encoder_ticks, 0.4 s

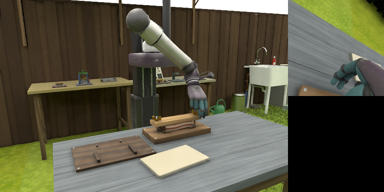R joints 38 84 48 123 31 -69 -54, 447 48 96, -1 1 -100, 96 -28 -1, 38, tips 20 19 125, 23 72 125, 6 73 125, -10 40 66, -22 39 60. Torso joints 889. Base. Camera 1225 -573 397, -90 39 -21, 40 92 -2
2475,3004,2593,3449,2406,1265,1436,38,20,19,125,23,72,125,6,73,125,-10,40,66,-22,39,60,889,0,0,2048

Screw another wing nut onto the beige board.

2510,2942,2620,3484,2452,1276,1421,30,13,27,123,23,72,125,6,73,125,-10,40,66,-21,39,59,889,0,0,2048
